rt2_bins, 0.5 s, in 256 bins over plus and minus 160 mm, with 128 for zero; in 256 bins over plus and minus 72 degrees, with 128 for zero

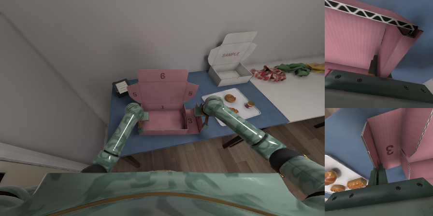R 464 -229 69, 35 0 -94, -1 100 -1, 2. L 459 136 19, 33 1 -94, -3 100 0, 9. Base. Head 0 55. Camera 109 0 653, 57 0 -82, 0 -100 0

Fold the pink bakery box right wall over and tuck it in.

0 128 154 161 128 128 128 255 128 128 128 128 128 128 254 128 128 128 128 128
